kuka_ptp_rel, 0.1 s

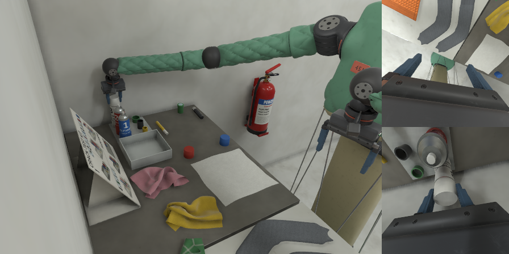R joints 55 53 -42 51 48 -88 82, 858 -845 165, -2 -26 -97, 100 -5 -1, 50. L joints 81 53 -75 138 -89 99 -86, 520 166 384, 0 0 -100, 18 -98 0, 110. Torso joints 856. Base. Camera 1175 442 838, -44 -71 -55, -86 51 3

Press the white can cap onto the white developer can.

R: PTP_REL {A1 -0.06, A2 0.06, A3 0.02, A4 0.16, A5 0.02, A6 -0.04, A7 0.08}
R: GRIP(37.7)
L: PTP_REL {A1 -0.01, A2 0.07, A3 0.01, A4 0.06, A5 -0.01, A6 -0.03, A7 -0.01}
